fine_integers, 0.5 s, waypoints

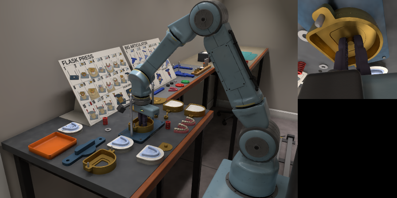R 495 4 31, 0 0 -100, -97 24 0, 11. Camera 4 786 483, 47 -81 -35, -86 -51 0
49473,358,3150,-19307,24780,-30,1068

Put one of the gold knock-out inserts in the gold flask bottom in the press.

49703,324,3448,-19305,24782,-30,2568
